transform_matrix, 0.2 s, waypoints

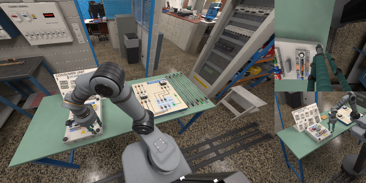R 335 333 108, 0 0 -100, -66 -75 0, 47. Base. Camera 16 145 737, 65 -21 -73, -30 -95 0
matrix: 0.751 -0.660 0.004 0.335 -0.660 -0.751 -0.002 0.333 0.004 -0.001 -1.000 0.108; gripper: 0.047
base: 0.000 0.000 0.000

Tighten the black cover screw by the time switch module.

matrix: 0.752 -0.660 0.003 0.335 -0.660 -0.752 -0.003 0.334 0.005 0.000 -1.000 0.138; gripper: 0.084
